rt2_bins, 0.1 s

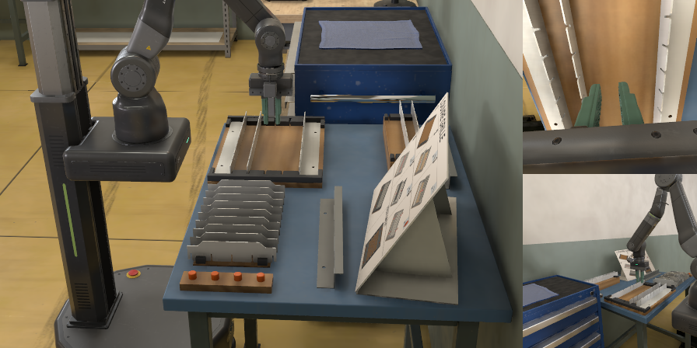R 420 -25 102, 0 0 -100, 100 0 0, 20. Base. Camera 584 -1817 853, -10 89 -45, 100 9 -3

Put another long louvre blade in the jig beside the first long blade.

0 150 128 132 128 128 128 208 128 128 128
